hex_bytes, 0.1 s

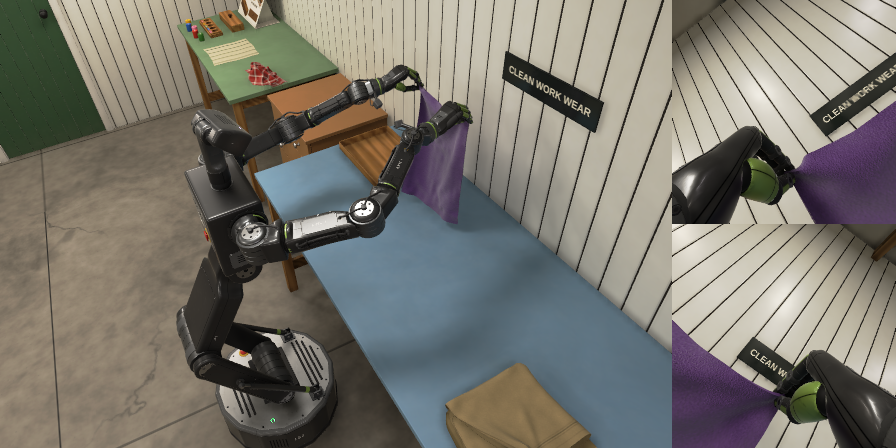R 319 891 1448, 71 53 47, 44 -85 29, 0, tips 14 40 124, 22 49 125, 3 49 125, -13 47 122, -28 49 110. L 211 891 1689, 81 53 26, -51 85 -15, 0, tips 17 -37 124, 21 -50 125, 5 -44 124, -13 -47 122, -28 -49 109. Base. Camera 1419, -6 67 74, 100 9 0

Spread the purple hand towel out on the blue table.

7ED80A8857F18017FFFFF8008008008008008008008008008008008008008008007F17FA8848128057FEFFF800800800800800800800800800800800800800800800800800800
